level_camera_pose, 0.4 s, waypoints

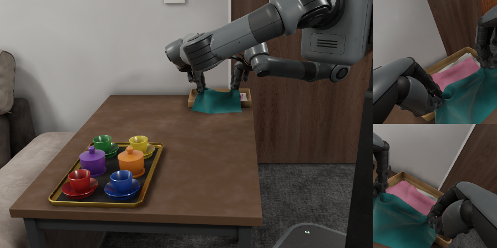R 169 490 1549, -26 96 10, 4 -10 99, 0, tips 18 46 121, 24 55 124, 6 52 123, -14 43 57. L 40 490 1560, 27 96 5, -17 10 -98, 0, tips 16 -38 124, 24 -51 125, 6 -54 122, -14 -43 56. Base. Camera 584, -2 38 92, 100 4 0
R542623637474596510504490599000t500500500i500500500m500500500r500500500 L510623640527596505483510402000t500500500i500500500m500500500r500500500 B500500500

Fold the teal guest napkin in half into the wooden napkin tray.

R544624648474596510504490599000t501513493i499489495m500493496 L512624651527596505483510402000t504476490i499516493m500505497
